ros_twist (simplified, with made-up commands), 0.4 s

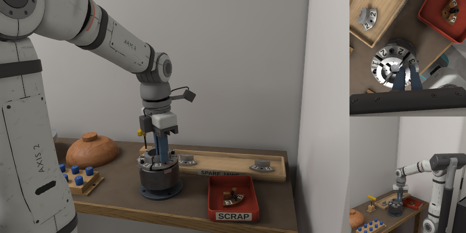R 405 -52 111, -1 0 -100, -69 -72 1, 10. Camera -198 -310 438, 89 32 -32, 31 -95 -8

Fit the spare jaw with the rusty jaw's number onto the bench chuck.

twist: {linear: {x: -0.002, y: 0.002, z: -0.010}, angular: {x: 0.00, y: 0.00, z: 0.00}}
gripper: {position: 0.000}
